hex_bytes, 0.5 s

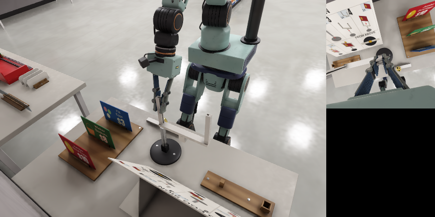R -53 491 547, -17 95 -25, -83 0 55, 14. Base. Camera 1513, -6 68 74, 100 8 0

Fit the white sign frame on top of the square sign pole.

815C3A6278037FF816FFF800800800
